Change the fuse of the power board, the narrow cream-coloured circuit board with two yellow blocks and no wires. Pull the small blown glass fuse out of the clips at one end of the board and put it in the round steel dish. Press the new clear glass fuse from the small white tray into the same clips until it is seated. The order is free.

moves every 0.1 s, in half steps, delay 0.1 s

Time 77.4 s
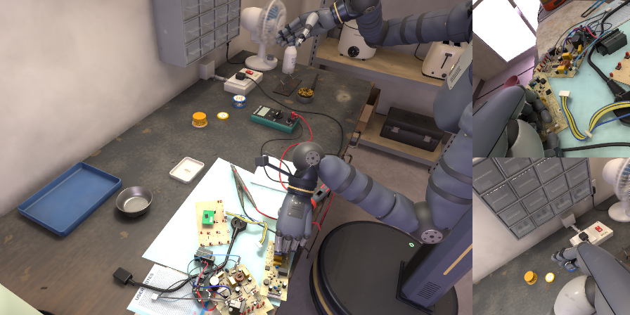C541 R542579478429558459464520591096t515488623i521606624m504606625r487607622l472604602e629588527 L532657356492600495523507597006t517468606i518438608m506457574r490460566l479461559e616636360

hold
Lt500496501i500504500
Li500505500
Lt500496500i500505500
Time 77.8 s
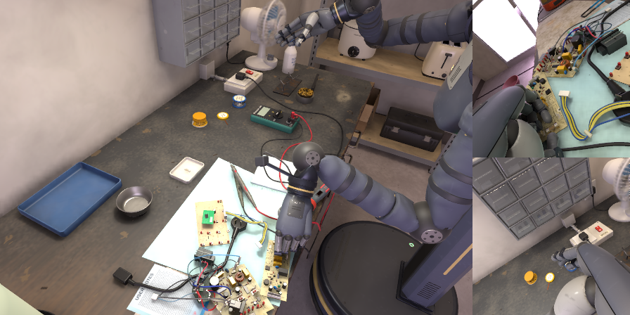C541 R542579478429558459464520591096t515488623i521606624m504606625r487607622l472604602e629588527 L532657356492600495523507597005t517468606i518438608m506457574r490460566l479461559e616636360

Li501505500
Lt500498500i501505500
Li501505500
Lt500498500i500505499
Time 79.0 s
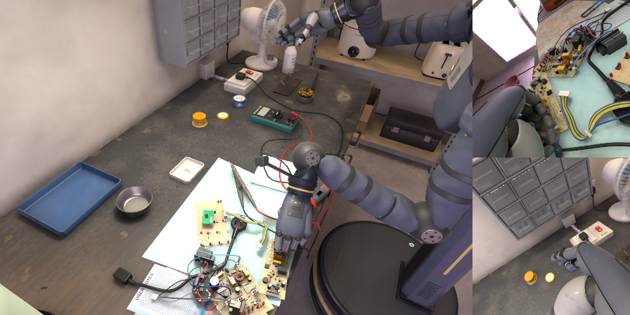C541 R542579478429558459464520591096t515488623i521606624m504606625r487607622l472604602e629588527 L532657356492600495523507597000t518463605i520448607m506457570r490460562l479461556e616636360

Lt500494498m500500497r500500497l500500498
L500500500506500498500m500500497l500500498
L500498500512500498500m500500497r500499497l500499498
L499496498520502496500
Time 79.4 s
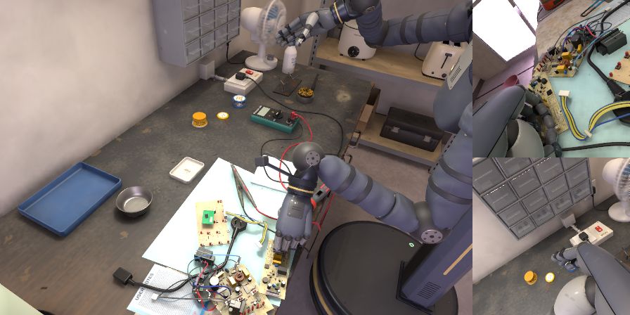C541 R542579478429558459464521591096t515488623i521606624m504606625r487607622l472604602e629588527 L532657356492600498523503597000t518463606i520448608m507456566r490460559l479460553e615636360

L501496497523502495500i500506496m500499498l500499498
L501498497523502495500m500499498r499499499
L500498500522502495500
L500496500513502496500
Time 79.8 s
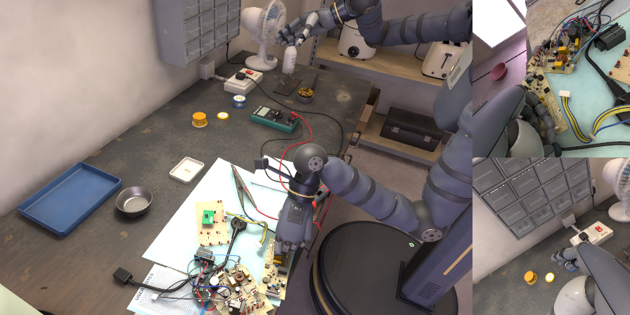C541 R542579478429558459464520591096t515488623i521606624m504606625r487607622l472604602e629588527 L533656356496599515524486596000t517463606i519448608m507456563r490459557l478459551e614636362

L500492500508500498500t501497499i501503498r500499500
L500488500500500500500t501498499m500500502r500499501l500500501
L503488501492500502500r500500502l500500502
L503486501482498504500t500498499m500500503e500500487
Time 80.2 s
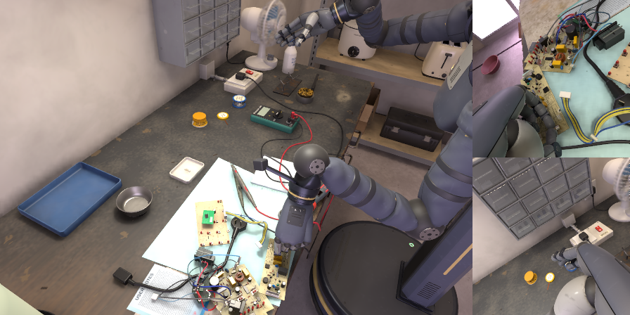C541 R542579478429558459464520591096t515488623i521606624m504606625r487607622l472604602e629588527 L533654356497598519525483595000t518463606i519448608m507456564r490458557l478459551e613636362

L502484499477498505500l501501502
L500486500477498505500
L501488502478498505500
L501490502484500503500
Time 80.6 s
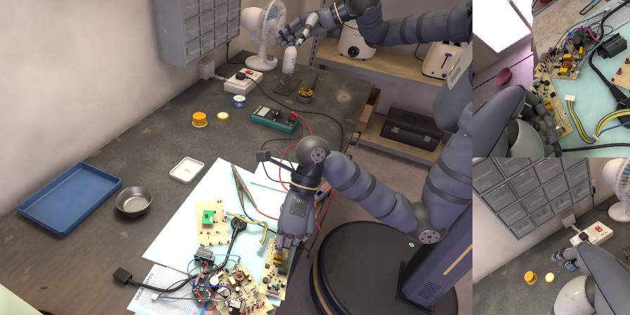C541 R542579478429558459464520591096t515488623i521606624m504606625r487607622l472604602e629588527 L533651356493600502523500597000t518463606i519448608m507456566r490458559l479460554e613636359

L502494499490500503500
hold
hold
hold
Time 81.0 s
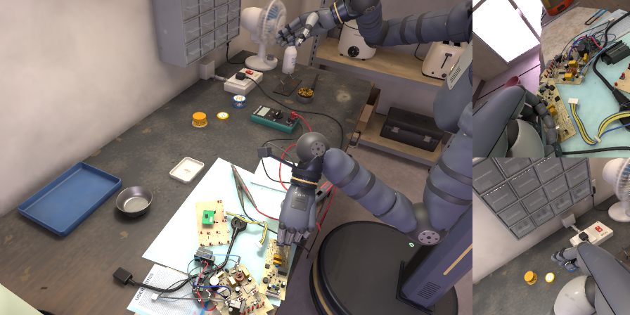C541 R542579478429558459464520591096t515488623i521606624m504606625r487607622l472604602e629588527 L533650355491600496523506597000t518463606i519448608m507455566r490458559l479460554e613636359

L489486504499504498500m500501501r500500501
L477470507497508499500i500502498
L459456511496512499500l500500501
L442448514494518502500m500500501r500500501
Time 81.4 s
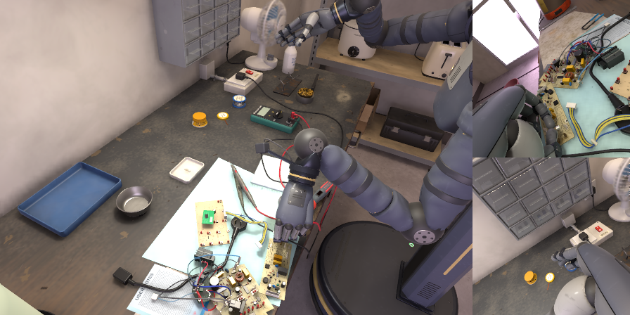C541 R542579478429558459464520591096t515488623i521606624m504606625r487607622l472604602e629588527 L529645357492600495527507596000t518463606i519448608m507456567r490458560l479460554e606635359

L424460520490526509500e440486490
L414480526488530514500e453486484
L409488525487532517500
L407490525487532519500
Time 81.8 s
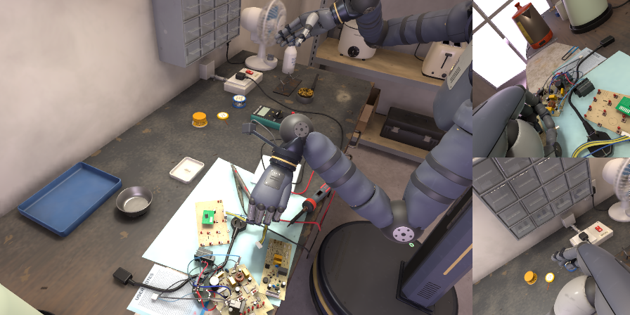C541 R542579478429558459464520591096t515488623i521606624m504606625r487607622l472604602e629588527 L511638361483598489545518588000t518463606i519448608m507456568r490458560l478460555e594632357

L405492526487532519500t500497499i501504498
L407494525487532519500m500500499r500500499l501500499
L407496524487532519500t500497498m500499498r500500498e464482480
L405498524488532516500t500496498i501505497l500499498e458478482
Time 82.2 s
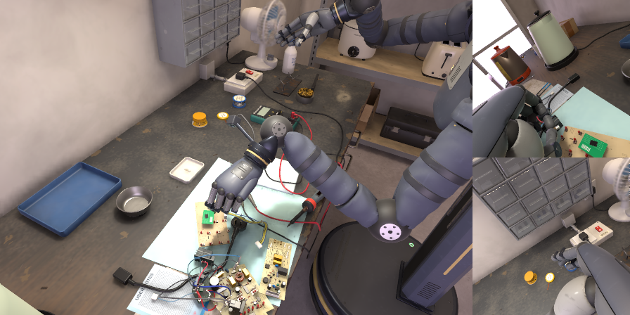C541 R542579478429558459464520591096t515488623i521606624m504606625r487607622l472604602e629588527 L493636366469594485559531574000t518463606i519448608m507456568r490458560l478460554e588630355

L405506526489534504500m500499498r500499498
L404512527488534489500
L403514525487532485500
L403518525487532485500
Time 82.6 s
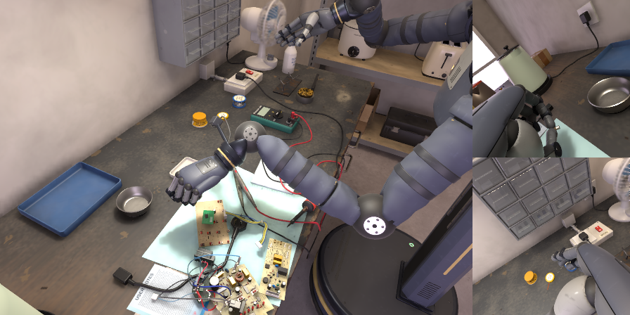C541 R542579478429558459464520591096t515488623i521606624m504606625r487607622l472604602e629588527 L471637371464592484575538554000t518463606i520448608m507455565r490458558l478459553e576623354

L405518524489532485500
L409516523489530485500
L421516521489526487500
L435514519493522490500
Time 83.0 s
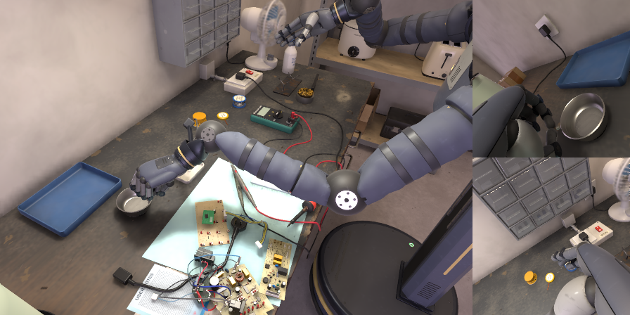C541 R542579478429558459464520591096t515488623i521606624m504606625r487607622l472604602e629588527 L450641376472594482589532531000t518463606i520448608m507455565r490458558l478459553e560611360

L452510515496518493500
L470504510496512495500
L487502506
L497502503t500497499i500504498
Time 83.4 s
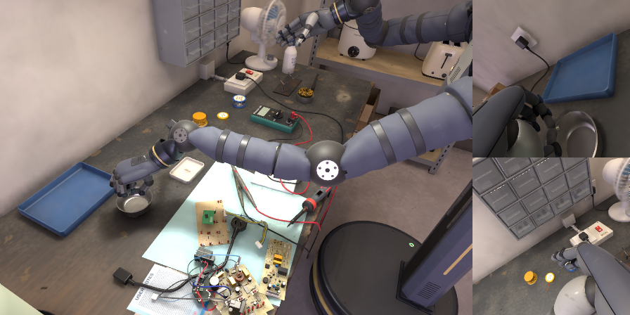C541 R542579478429558459464520591096t515488623i521606624m504606625r487607622l472604602e629588527 L439643379477595481595527518000t518463606i520448608m507455565r490458558l478459553e550600367

Lt500498499i500503498m500501501r500500501
Lm500501502r500501501l501501501
L500502500r500501502l501501502
L501512502m500500502
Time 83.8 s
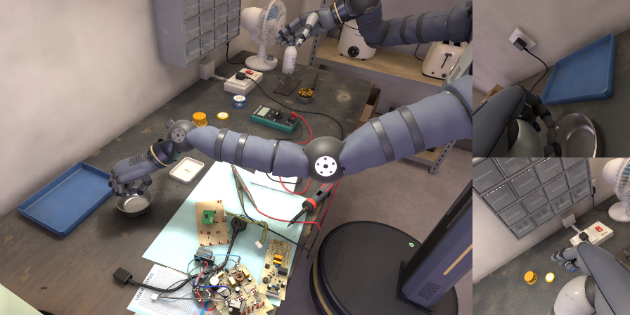C541 R542579478429558459464520591096t515488623i521606624m504606625r487607622l472604602e629588527 L439643379477595481595527517000t518463606i519448608m507456566r490458558l478459553e550599368

L501524502501502502500
L501532502
L501534502
L501528502
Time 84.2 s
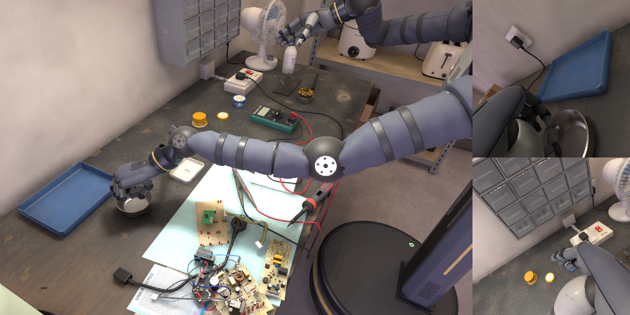C541 R542579478429558459464520591096t515488623i521606624m504606625r487607622l472604602e629588527 L439649380476595481595527516000t518463606i519448608m507456568r490458560l479460554e550599370

L501522502
L501514502
hold
hold
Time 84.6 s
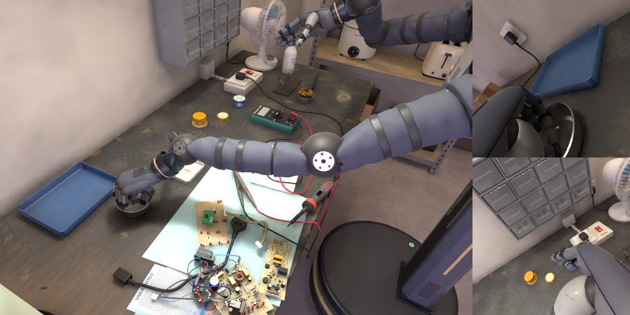C541 R542579478429558459464520591096t515488623i521606624m504606625r487607622l472604602e629588527 L439653380476595481595528517000t518463606i519448608m507456568r490458560l479460554e550598371

hold
Lt500499500i500502499
Lt500501500i500501500
Lt500502500i500498500
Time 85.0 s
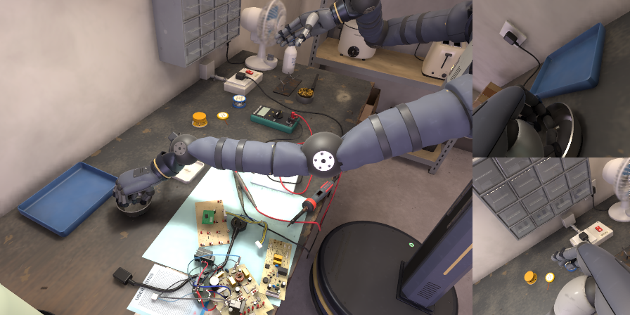C541 R542579478429558459464520591096t515488623i521606624m504606625r487607622l472604602e629588527 L439653380476595481595528516000t518463606i519448608m507456568r490458560l479460554e550598371

Lt500503500i500497500
Lt500505500i499493500m500500501r500500501
Li499493500m500500502r500501503l500500502
Lt500504501i499493500r500502503l500501504
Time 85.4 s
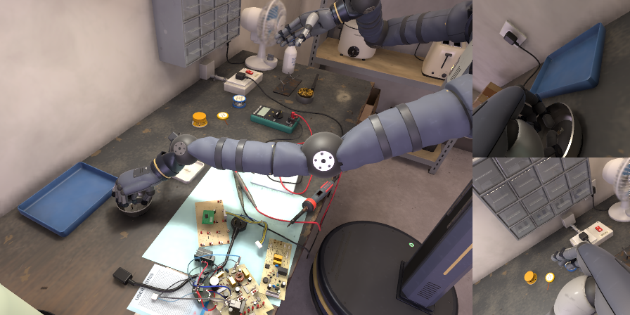C541 R542579478429558459464520591096t515488623i521606624m504606625r487607622l472604602e629588527 L439653380476595481595528516001t518466606i519445607m507456569r490459561l479460555e550598371

Lt500504501i499493501m500500502r500502503l500501504
Lt500504501i499493501m500500502r500500502
Lt500505501i499493502r500500502
Li499493502m499500502l500500501
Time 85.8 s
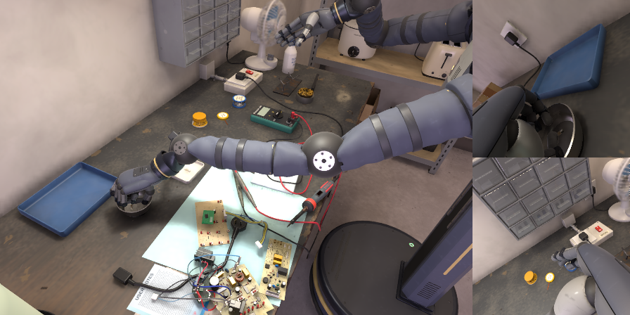C541 R542579478429557459464520591096t515488623i521606624m504606625r487607622l472604602e629588527 L439653380475595481595528517005t518468606i518440607m507456571r490460564l479461559e550598371

Lt500502500i500498501m499500503r500500502
L502498499t500498499i501504499m500500501r500499500l500500499
L502480499t500496499m500500497r500500497l501500497
L506460506503496501500i500505499
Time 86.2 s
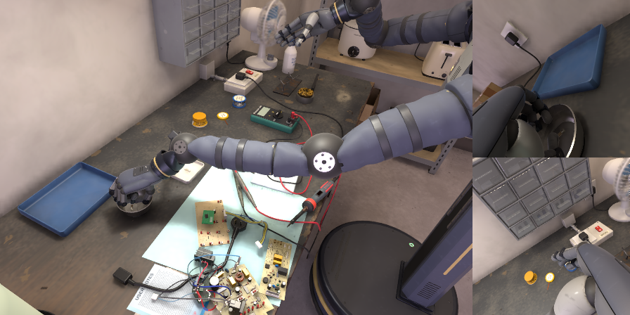C541 R542579478429558459464521591096t515488623i521606624m504606625r487607622l472604602e629588527 L439651380476595481595528516004t518467606i519441607m506456572r490460565l478461558e550599370

L516446518507490502500t500497499m500500497r500500497l501499497
L534454535511478503500t500500501i499497502m500501504r500500502l500500502
L552478557518464505500m500501504r500499503l500500502
L562496570523456505500t500502501l500501503e527530538
